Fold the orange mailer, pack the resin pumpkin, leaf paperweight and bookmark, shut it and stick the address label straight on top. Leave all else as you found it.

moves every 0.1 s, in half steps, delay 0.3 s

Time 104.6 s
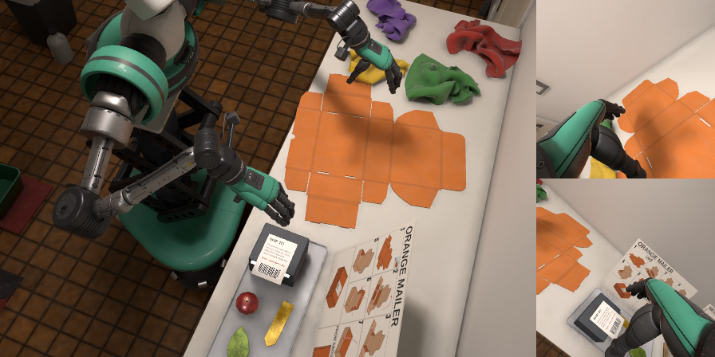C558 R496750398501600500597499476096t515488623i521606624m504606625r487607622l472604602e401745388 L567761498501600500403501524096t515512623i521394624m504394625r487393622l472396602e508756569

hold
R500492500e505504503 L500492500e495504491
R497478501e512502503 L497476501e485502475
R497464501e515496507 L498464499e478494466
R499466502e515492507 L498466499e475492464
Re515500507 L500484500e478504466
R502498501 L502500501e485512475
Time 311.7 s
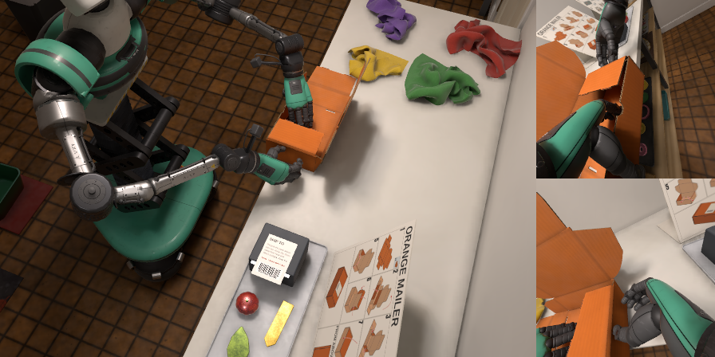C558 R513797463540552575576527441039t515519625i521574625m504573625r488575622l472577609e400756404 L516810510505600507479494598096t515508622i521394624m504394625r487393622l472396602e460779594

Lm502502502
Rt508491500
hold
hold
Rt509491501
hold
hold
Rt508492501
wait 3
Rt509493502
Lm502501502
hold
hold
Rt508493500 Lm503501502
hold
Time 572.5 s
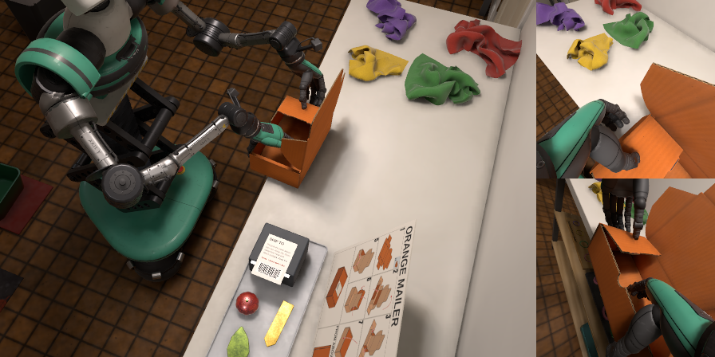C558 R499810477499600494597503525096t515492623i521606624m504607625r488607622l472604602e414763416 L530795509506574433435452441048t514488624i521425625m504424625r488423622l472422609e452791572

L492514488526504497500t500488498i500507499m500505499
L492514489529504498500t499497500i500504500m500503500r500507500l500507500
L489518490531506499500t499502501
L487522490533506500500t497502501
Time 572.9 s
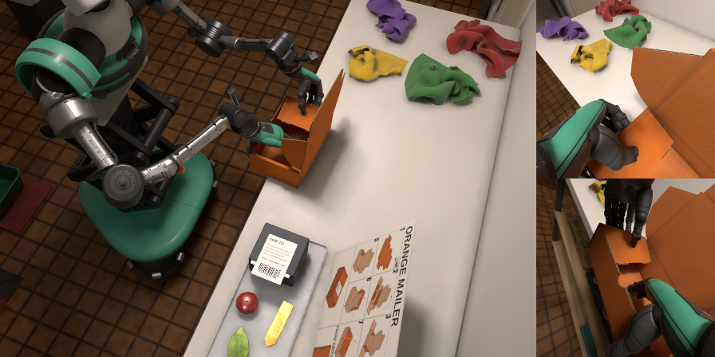C558 R499810477498600494597503525096t515492623i521606624m504607625r488607622l472604602e414763416 L528797507507583445433463436034t516478624i521429624m504428624r488428622l472426609e454790570

L487526490531506499500e516486494
Rt500501500 L489528490529504500500t497500500i499505500e522480499
L490532493528504502500t497501500i499505500m500499501e521480499
L494530493528504502500t497502500
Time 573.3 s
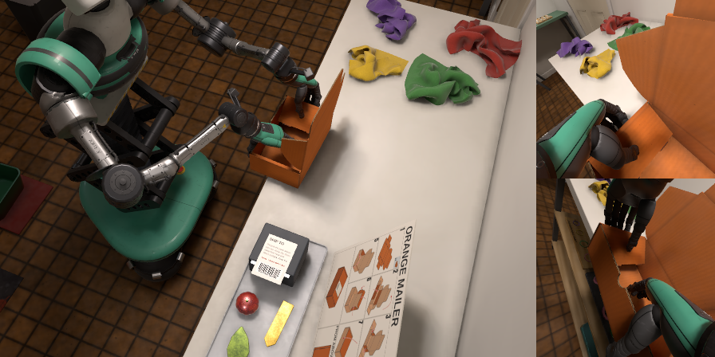C558 R499810477498600494597503525096t515492623i521606624m504606625r488607622l472604602e414763416 L526800507508593464431479431036t518479624i522426625m504430624r488433622l472432609e456787567

L495532496527504504500t497502500i500505499m500499500
L497540501523502508500t498502500
L500534504516502508500
L501522503t499501500
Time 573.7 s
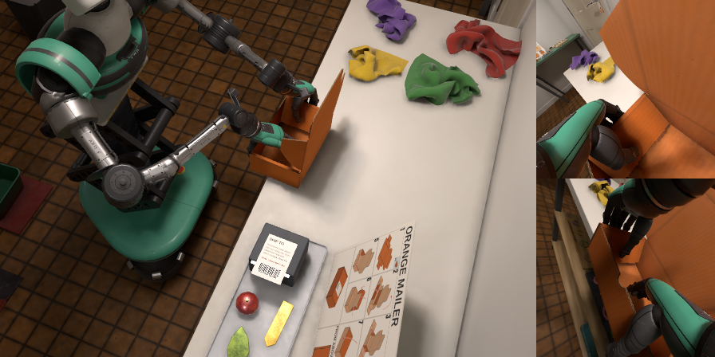C558 R499810477498600494597503525096t516492623i521606624m504607625r488607622l472604602e414763416 L525804507508598483429493430039t516482624i521425626m504428625r488434622l472432609e460783567

Rm502487503 Lt499498500i500504500
Lt499497500m500501500
Lt499496499i500504499
Lt499495499i500505499m500502500r500501500l500501500
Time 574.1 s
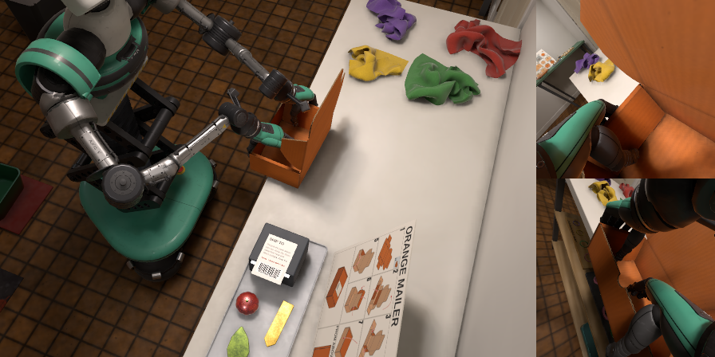C558 R499810477498600494597503525096t516492623i521606624m504607625r488607622l472604602e414763416 L524809508504600492429497430041t516484624i521427625m504428625r488434622l472432609e461782564

Lt499497500
Lt499499500i500504500
hold
Lm500499500
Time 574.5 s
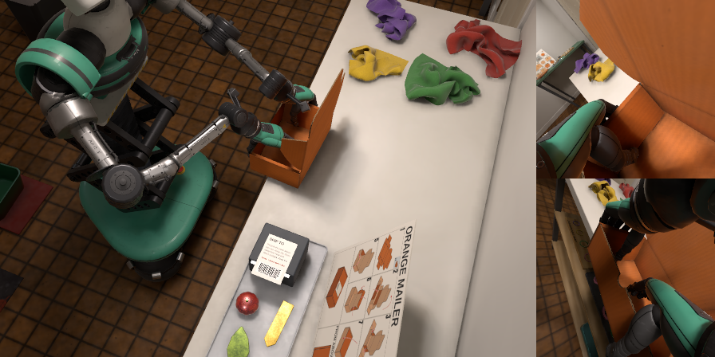C558 R499810477498600494597503525096t516492623i521606624m504607625r488607622l472604602e414763416 L524809508504600492429497430038t515482624i521428625m504430625r488434622l472432610e461783564

Lt500499500
Li500503499
hold
Rm502486503 L503504499t500493499i500506499m500502500
L504502502t501480496i500513497m500505499
L505502504t502472493i499518496m500507498
L504502506497500501500i499518495m500506498
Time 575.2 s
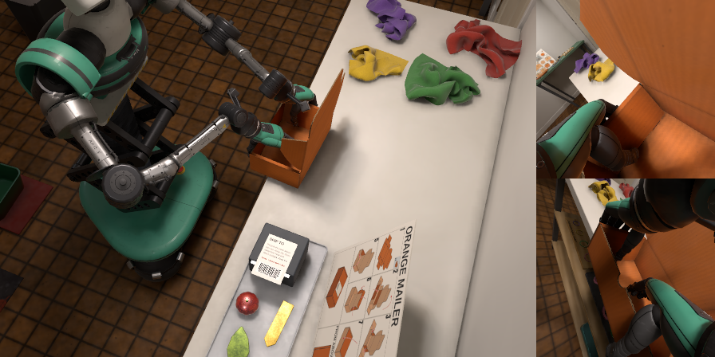C558 R499810477498600494597503525096t516492623i521606624m504607625r488607622l472604602e414763416 L524809508504600492429497430039t516483624i521428625m504429625r488435622l472432610e461783564

L504500506t501479494i499521494m500507499r500504500l500504500
L505500509t501477493i499523493m500506499
L505500509497500501500t501475492i499523493m500506499r500504500l501504500
Rt499501500 L505500509492500503500t501471490i499523493m500506499r500504500l501504500
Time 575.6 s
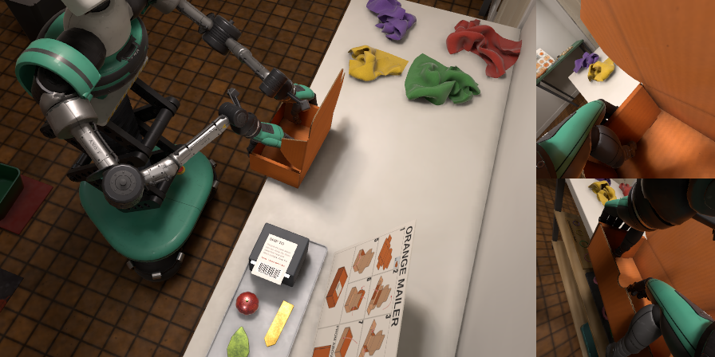C558 R499810477498600494597503525096t516492623i521606624m504607625r488607622l472604602e414763416 L524809508504599491429496430023t517472623i521431625m504436623r488435622l472433610e461783565

L505500509489500506500t501469488i500523492
L505500509486500507500t501469487i499524491m501507498r500504500l500503500
L505500509485500508500t503471488i499525491m501507498r500504500l500504500
L504500506485500508500t502479491i499525490m500507498
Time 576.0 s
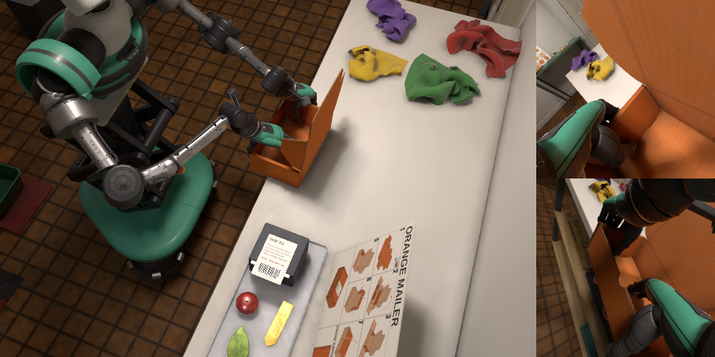C558 R499810477498600494597503525096t516492623i521606624m504606625r488607622l472604602e414763416 L524809509503599487429493430017t516471623i521436625m504440624r488440622l473438610e460783567

Rt499500500m501487504 L504500506486500507500t502477490i499526489m500507498r500503500l500503500
L505500504486502507500t501473488i498526489m500506498r500503500l500503500
L503500504488502508500t502472487m501506498r500504500l500503500
Lt502470486i499526489m500507498l500503500
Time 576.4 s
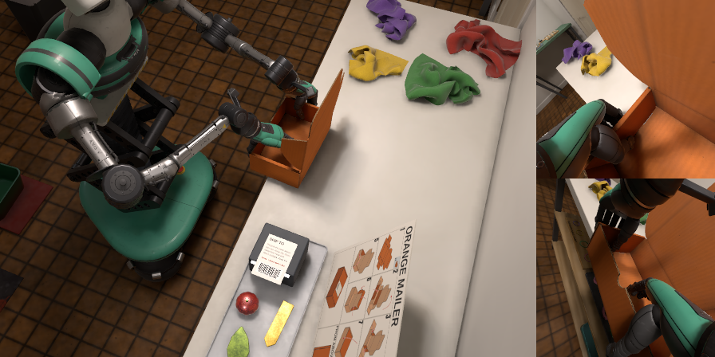C558 R499810477498600494597503525096t516492622i521606624m504606625r488607622l472604602e414763416 L525809511498597477430482431004t517463622i520441625m504446623r488444622l473443610e459785569

Rm501488503
hold
hold
Rm501488502
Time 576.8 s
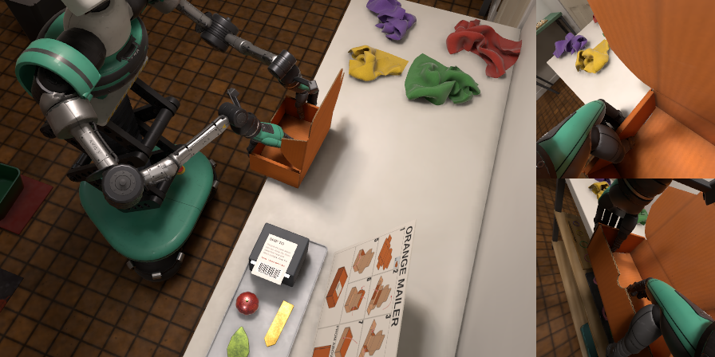C558 R499810477499600494597503525096t515492622i521606624m504606626r488607622l472604602e414763415 L525809511495595471430476433004t517464623i521442626m504447624r488448622l472446610e458786571

Lt500469485i498526487
hold
Rm501489503
hold
hold
hold
Lt499469485m501506496
hold
hold
hold
Lt499470486
Rm501489503
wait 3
Rm501490503
hold
Lt498470486
Rt500500501
hold
Rt500501500
hold
hold
Lt497471486i499527486m501507496
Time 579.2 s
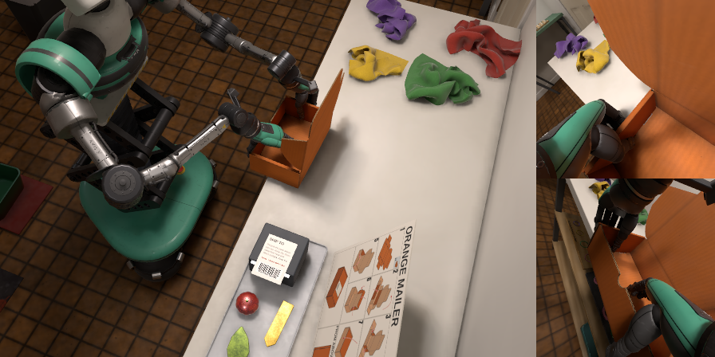C558 R499810477499600495597503525096t516491623i521606624m504606625r488607622l472604602e414763415 L525809511495596471430476433004t517464623i520443626m503447623r488449622l472447610e458786570

hold
hold
hold
hold
hold
hold
hold
Rm501491502
hold
hold
Lt496471487
hold
Rm501491503
hold
hold
Rm501491504
hold
hold
hold
Rm501491503
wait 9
Rm501492502
hold
hold
hold
hold
Li498528485
hold
Rm501492503
hold
hold
hold
hold
hold
hold
Rm501492504
hold
hold
hold
hold
hold
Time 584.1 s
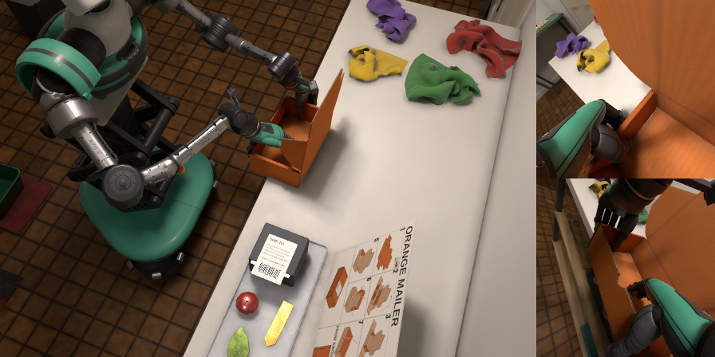C558 R499810477499600494597503525096t516492622i521606624m504606626r488607622l472604602e414763415 L525809511495596471431476432004t517465623i521443626m504447623r488449622l472447610e459785570

Rm501492502
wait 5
Rm501493503
hold
hold
hold
hold
L501500498504502497500t498475490i498524488m501506497
L502500496510502493500t498489497i499511496m500503499
L503500495515502492500t500501500i500499500m500499500
L503492495513500491500m500498500r500499500l500499500
L507458494499498488500t500502500i500498500m500497500r500497500l500497500
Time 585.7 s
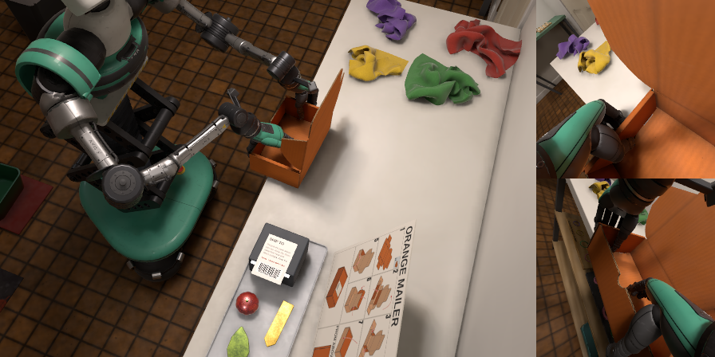C558 R499810477498600494597503525096t516492622i521606624m504606625r488607622l472604602e414763415 L525809511497596474430479432004t517465624i521443626m504448623r488449622l472447610e459785570

Rm501492502 L515424496484498486500t500502500i500498500m500497500r500496500l500496500e512488512
L527416508484498488500t500504499i500496499m500495500r500494500l500494500e519480516
L535432519490498493500t499507500i500492499m500490501r500487500l500488500
L527472517i500494500m500490502l501491500
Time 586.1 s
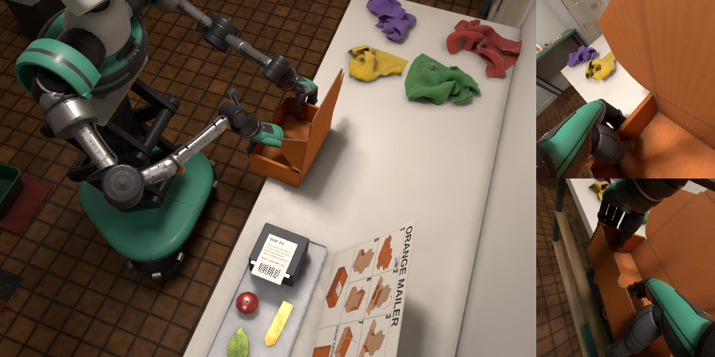C558 R499810477498600494597503525096t516492622i521606624m504607625r488607622l472604602e414763415 L526803510505597477430487430010t517467624i521440626m504445623r488447622l472445610e460784569

L515506507t498502500r500491500l501492500
L504528500500500500500t499500501m500497501l500496500
Rm501492503 L504526500
L503526499m500499500
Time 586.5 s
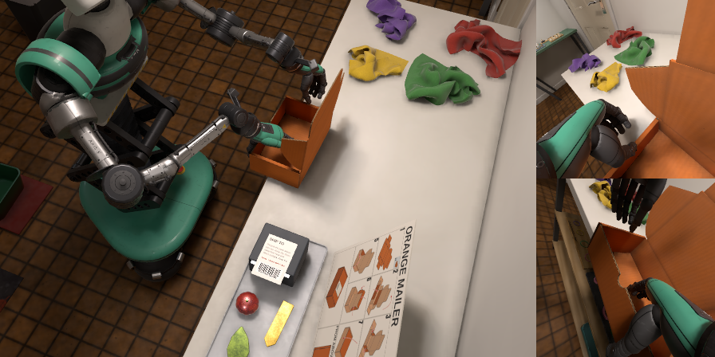C558 R499811477498600494597503525096t516492622i521606624m504607625r488607622l472604602e414763416 L531792513509595471430486431025t516474624i521433625m504435625r488434622l473434610e463781571

Lt499498500
Rt500498501 Lt498498500
Rt500496501m501490504 L505524498
Lt497497500
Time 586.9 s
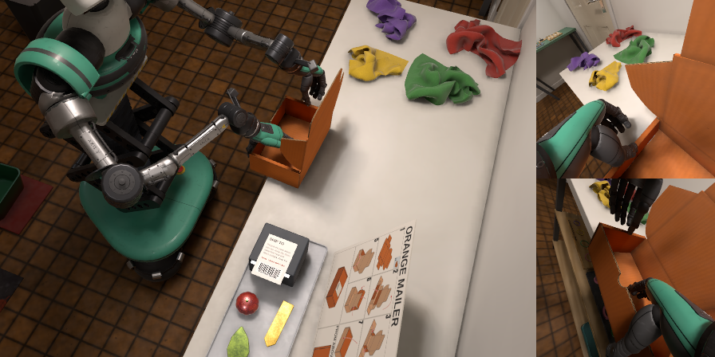C558 R498810477498600494597503525096t515492622i521606624m504608625r488607622l472604602e414763416 L531793513510595470429485431027t517475625i521433626m504433625r488432622l473431610e462782572

Rt500499500
Rm501489503
Rm501488503
Lt496497500
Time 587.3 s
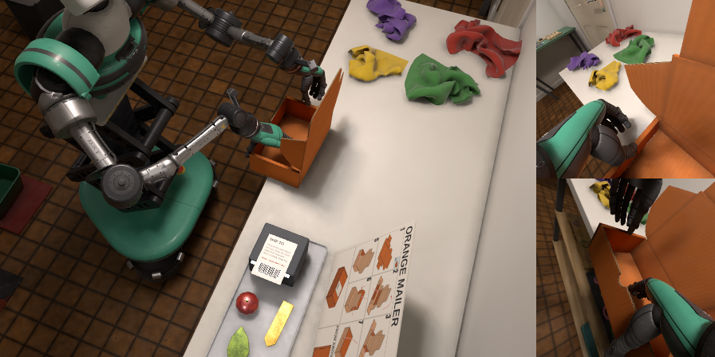C558 R498810477498600494597503525096t516487623i521606624m504609625r488607622l472604602e414763416 L530793513510595469429485431027t516475624i521433626m504433625r488432622l473431610e462782572

Rt499501500
Rm501488502
Rt499501500m501487502
Lt496496499
Rt500501500m502487503
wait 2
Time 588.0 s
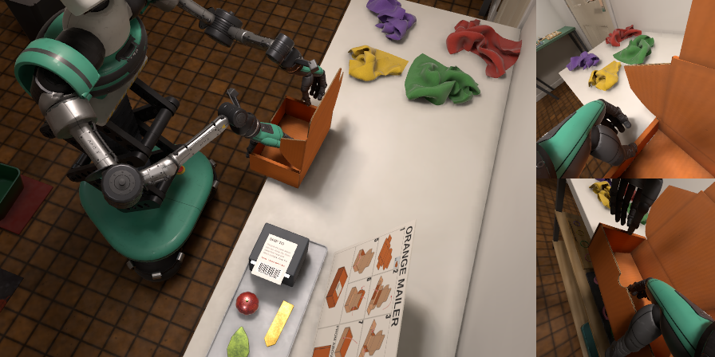C558 R498811477498600494597503525096t515488623i521606624m504607625r488607622l472604602e414763416 L531793513510595469429485431027t516475625i521433626m504433625r488432622l473431610e462782572

Rt500501500
Lt496496499
Rt500501500
Rt500501500 L505518503503504499500t496500499i500496499m500496500r500496500l500496500
Rt500502500m501486503 L507500510496514494500t496502500i500495500m500495500r500495500l500494500
L512480517490526489500t496503500
Rt500502501 L515462520487534485500t496502500
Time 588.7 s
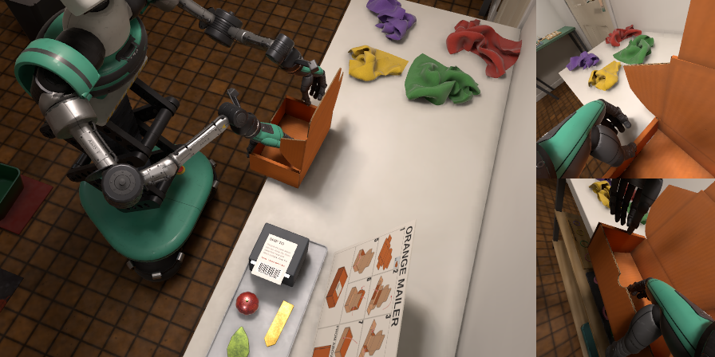C558 R499810477498600494597503525096t515490623i521606624m504607625r488607622l472604602e414763416 L531793513510595469429485431026t515474624i521432626m504433625r488432622l473430610e462782572

Rt500501500m501487504 L519454522488536483500t500501500
L521460521490536484500t503502500
Rt500501500 L524462520494536484500
Rm501487503 L526464521494536484500
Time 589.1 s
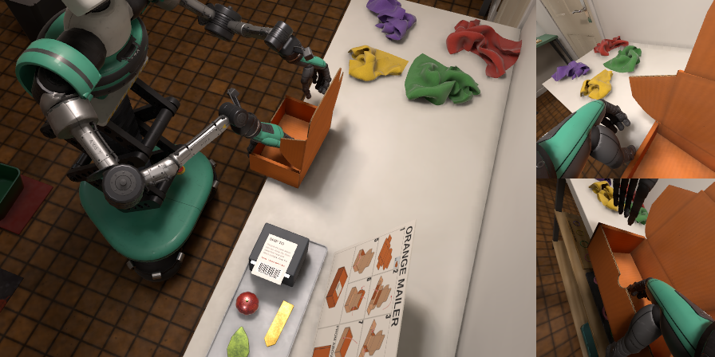C558 R499811477498600494597503525096t515491623i521606624m504606625r488607622l472604602e414763415 L533788516511591461417487446034t512477624i521428626m504428625r488427622l473425610e461783579

L526464521494536484500
L526466521494536484500e498486543
L526466519494536484500e499484539
Rm501488503 L529466518493536486500
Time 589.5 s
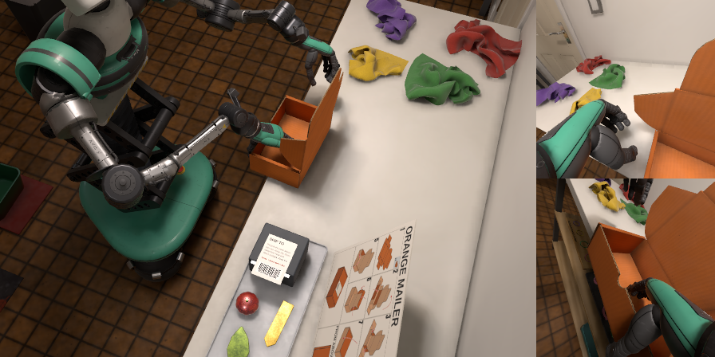C558 R499810477498600494597503525096t516491623i521606624m504606625r488607622l472604602e414763415 L537779520510588454405495470036t514479624i521428626m504428625r488427622l473425610e460782588

L535466514492536488500
L547470504490536493500
L552478489489534499500
L543492465492528503500
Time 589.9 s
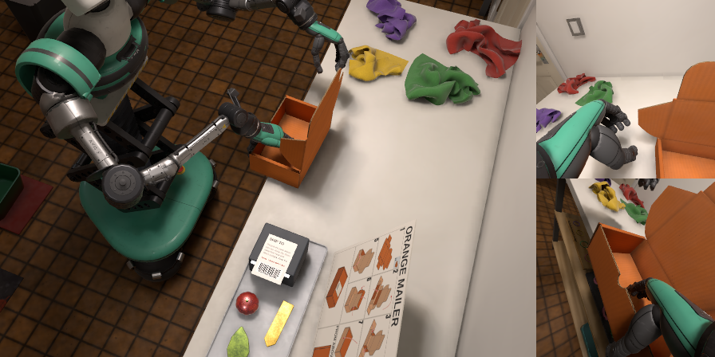C558 R499810477499600494597503525096t516491623i521606624m504606625r488607622l472604602e414763415 L542771524507585448400505496036t515479624i521428626m504428625r488427622l473425610e460778596

L525504446495518502500
L504522435
L491528443
L492520465500498500500
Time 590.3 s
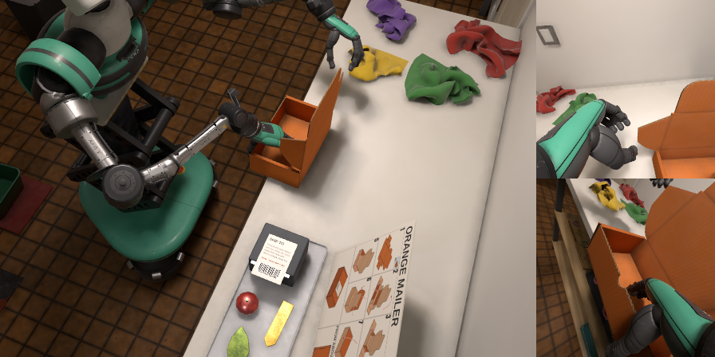C558 R499810477498600494597503525096t516491623i521606624m504606625r488607622l472604602e414763415 L549767520495582443402507518036t515479624i521428626m504428625r488427622l473425610e465773592

Rm501489502 L499508488
L503506499500498500500
Rt499501500
hold
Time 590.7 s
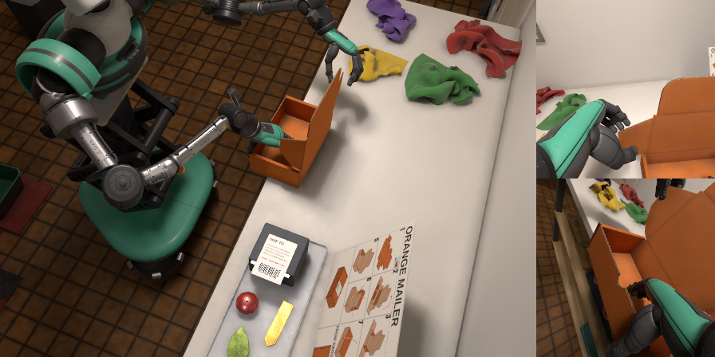C558 R499810477499600494597503525096t516491623i521606624m504606625r488607622l472604602e414763415 L548770511495582443402507519036t515479624i521428626m504428625r488427622l473425610e466775587

hold
Rm501489503
hold
Lt500495500i500506500m500505500r500505500l500503500
hold
Rm501489504 Li500506500m500505500r500505500l500503500
Lt500496500i500506500m500505500r500505500l500504500
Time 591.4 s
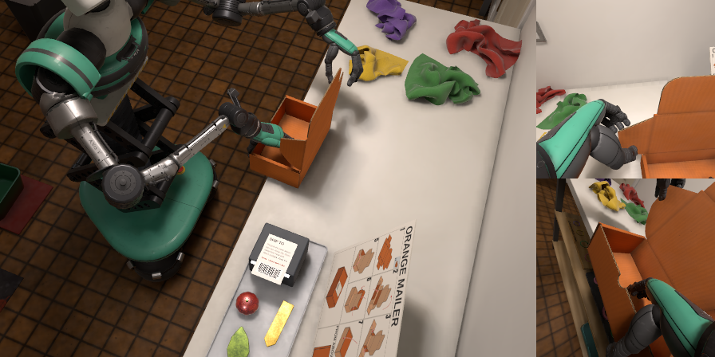C558 R499811477498600494597503525096t515492623i521606624m504606625r488607622l472604602e414763416 L548771511495582442402507518036t515479624i521428626m504428625r488427622l473425610e466775587

Li500506500m500505500r500505500l500504500
Lt500496500i500507499m500505500r500505500l500505500
Lt500496500i500507499m500505500r500505500l500505500
Rt500500501 Lt500496500i500506500m500505500r500505500l500506500
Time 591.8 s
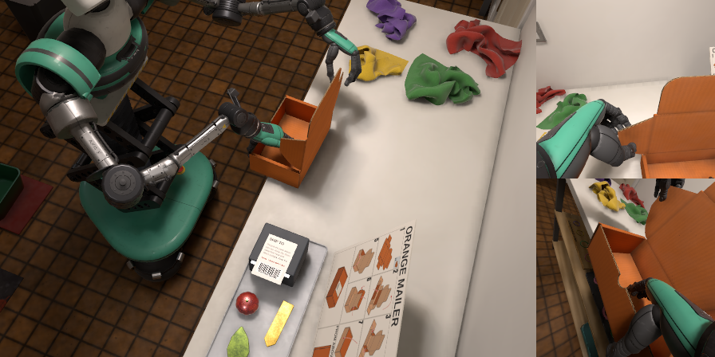C558 R499810477498600494597503525096t515492623i521606624m504606626r488607622l472604602e414763415 L548771511495582443402507518022t515473624i521436626m504435625r488434622l473430610e466775587

Lt500496500m500505500r500505500l500506499
Rt500501500 Lt500496500i500505500m500505500r500505500l500506500
Rm502489502 Lt500496500i500505500m500505500r500505500l500506500
Lt500496500m500505500r500505500l500505500
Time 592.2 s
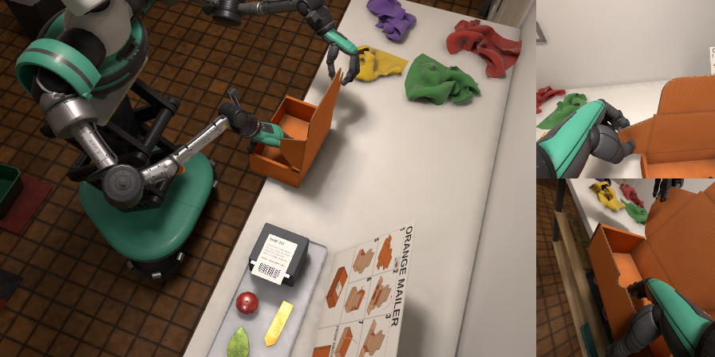C558 R499810477499600494597503525096t515491623i521606624m504606626r488607622l472604602e414763415 L548771511495582443402507518011t515469624i521444626m504441625r488441622l472436610e466775587

Rt500501500 Lt500496500m500505500r500505500l500506500
Rt500501501 Lt500495500m500503500
Lt500496499i499504499m500501499r500506500l500507500
Lt501492497i499506498m500501498r500504499
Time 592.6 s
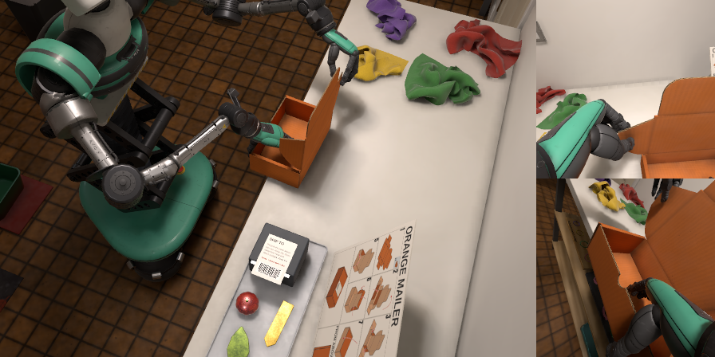C558 R499810477498600494597503525096t516492623i521606624m504606625r488607622l472604602e414763415 L548771511495582442402507518001t515464624i521448626m504447626r488447622l472444609e466775587

Lt501489496i499508497m500503498
Rt500501500m501489503 Lt501492497i500504498m500501499
hold
Lt501491497r500501500
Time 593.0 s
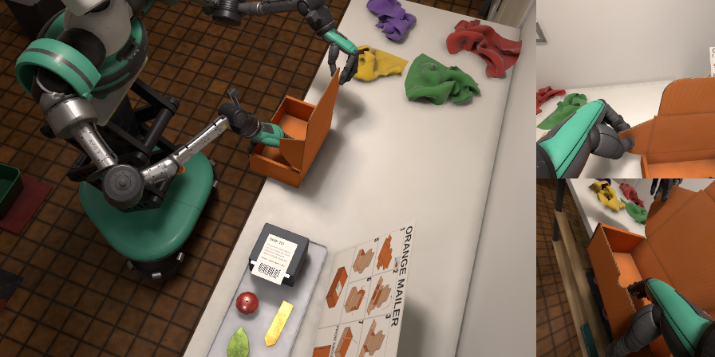C558 R499810477498600494597503525096t516492624i521606624m504607625r488607622l472604602e414763415 L548771511495582443402507518000t515464625i521450625m504448625r487451622l472451610e466775587

Lt501490497i500502499
hold
L500502500497494501500
L493502501493482506500t501489497r501502499
L486504502489472508500
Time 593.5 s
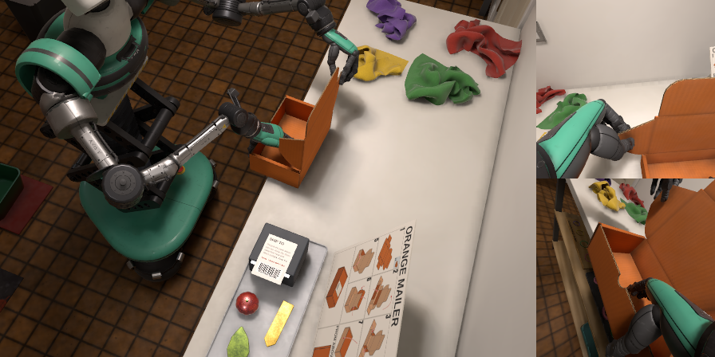C558 R499810477498600494597503525096t516492623i521606624m504606625r488607622l472604602e414763416 L548771511495582443402507518000t515465624i521451625m504449624r487451622l472451609e466775587

L480504500489466510500
Rm501490504 L478504499489464508500t502488496i499503499m500501500
L478502494490464507500t502487496
Rt499500500 L477502492489466506500
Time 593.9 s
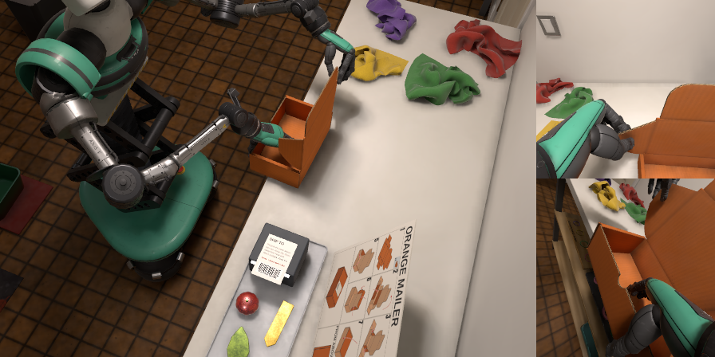C558 R499810477498600494597503525096t516492623i521606624m504606625r488607622l472604602e414763416 L546771512500579438400504504000t515465624i521451625m504449624r487450622l472451609e464777588

L476504489489466504500m501502499
Rm502491503 L475504486488464503500i500505498
L476502485488464503500
L483502485490472502500
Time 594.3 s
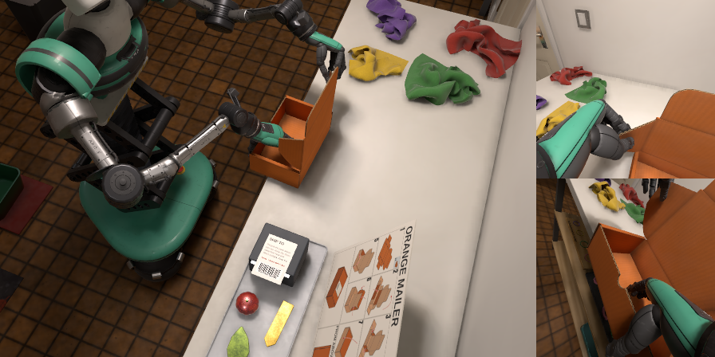C558 R499810477498600494597503525096t516492623i521606624m504606626r488607622l472604602e414763415 L542771512513574434402499479000t515464624i521450625m504449625r487450622l472451609e459782588

Rm502491502 L492502488495484502500
hold
hold
L501502494500502500500
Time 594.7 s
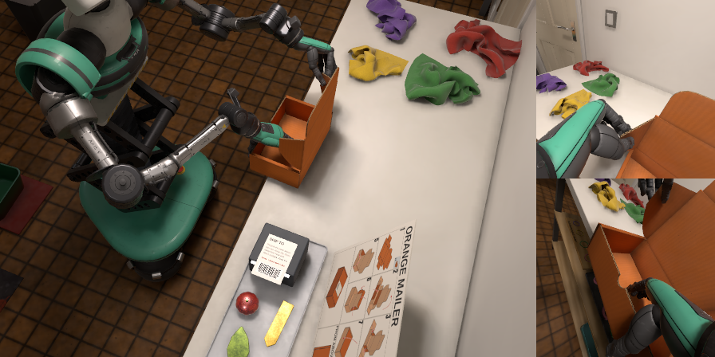C558 R499810477499600494597503525096t515492623i521606624m504606626r488607622l472604602e414763415 L538771510527570434409496458000t515463624i521450625m505450624r488452622l472451609e456787584

hold
hold
Rm501492503
L499502493502500501500t501494498i500503499r499500500
L492504489504500502500t499500500i500499500m500500501r500500501
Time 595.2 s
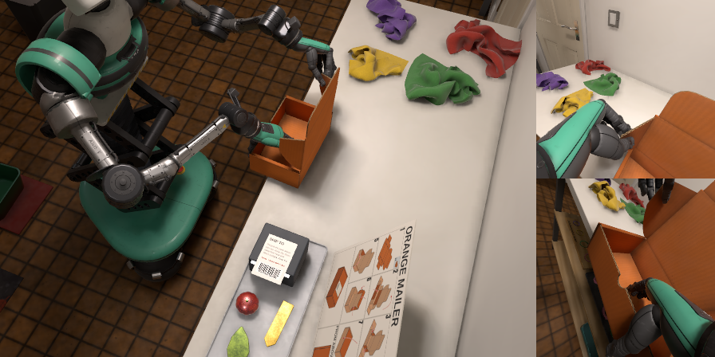C558 R499810477498600494597503525096t515492623i521606624m504606625r488607622l472604602e414763415 L538771510528569434410496457000t515463624i521450626m505450624r488452621l472451609e455788583

L484504488506500501500t500501500m500499500r500499500l500499500
Rm502492503 L482506487508500502500t500501500i500498501m500498500r501498500l500498500e502496501
L480506482510502502500t500501500i500497501m500497500r500497499l500497500
L474504470514504504500t500502499i500495501m500496500r500496500l500496500
Rt501500500 L472504461520508505500t500508499i500488500m500490500r500487500l499488500
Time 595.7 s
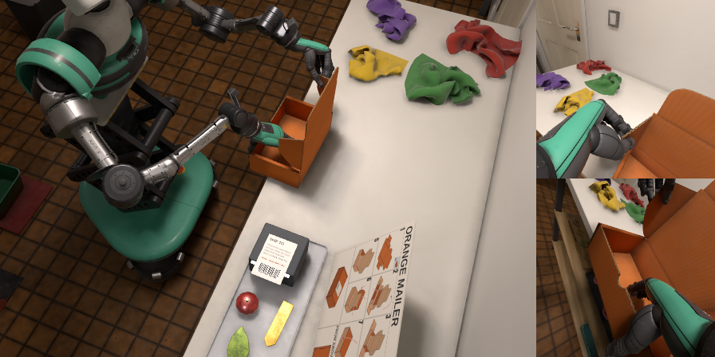C558 R499810477498600494597503525096t515492623i521606624m504606625r488607622l472604602e414763415 L536771509528571435410496456001t515466625i521449626m505450625r488452622l472451609e455788583

L473504454522510504500t499514499i500482497m500487501r500482501l500482500
L478508448523512502500t499519499i499477494m500483501r500480500l499480500
L484508444527516499500i499476494m500485501r500488500l500483500
Rt499500500 L496508443529520494500t500506500i499484495m500489500r500490500l501488500
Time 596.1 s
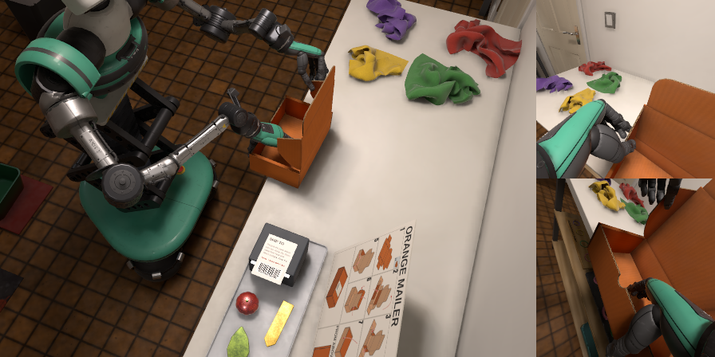C558 R499810477498600494597503525096t516492623i521606624m504606625r488607622l472604602e414763416 L530771506526577442409499458013t516470624i521441628m505444624r488446621l472445609e457786580

L506508443529522489500t500498501i500493498r500494500
L510508454522518490500i501500501
Li501502502
L500502509504510500500i501505503
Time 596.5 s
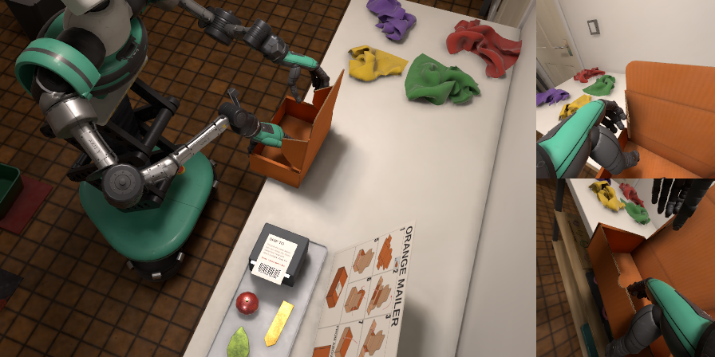C558 R499810477498600494597503525096t517492623i521606624m504606625r488607622l472604602e414763416 L527772496523586454406507467055t515488624i519410621m505425625r488426622l471422610e462782573

Rt499500500m501492503 L490502546506520501500i501509503e496504560
L482504567507528499500i501511503
L478510562504530495500i502510502
L475514550503530493500i502507501
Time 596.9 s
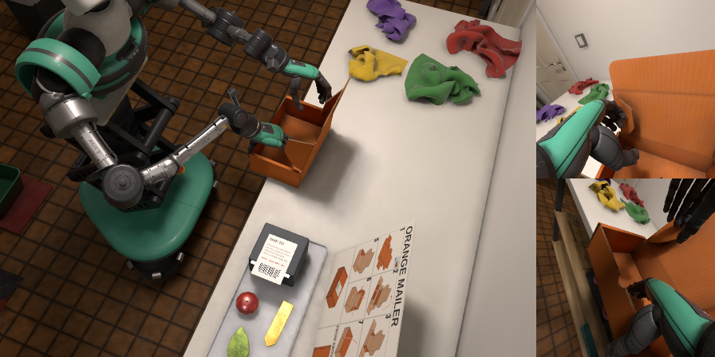C558 R499810477498600494597503525096t516492623i521606624m504607625r488607622l472604602e414763416 L527773492523589462404515477052t515484625i519411622m504423625r488422622l472420610e464780571

Rm501492502 L473516545503530493500i501505500
L474514545506530492500
L474514545504530491500i500499500
L481512535503524495500
